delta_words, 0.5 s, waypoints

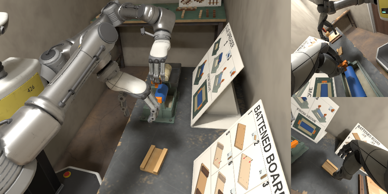R -57 428 529, 0 100 0, 97 0 -23, 61, tips 12 12 134, 25 89 136, 6 89 136, -11 90 131. L 3 456 766, -3 99 -13, 22 13 97, 8, tips 16 -37 134, 25 -62 135, 7 -61 136, -11 -55 131. Camera 611, -5 58 82, 100 9 0

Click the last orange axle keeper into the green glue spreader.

R right 0 open 1t500499500i500500500m500500500r500500500 L right 29 down 25 away 93 tipaway 1 close 8t503474490i498514494m499511495r500500500
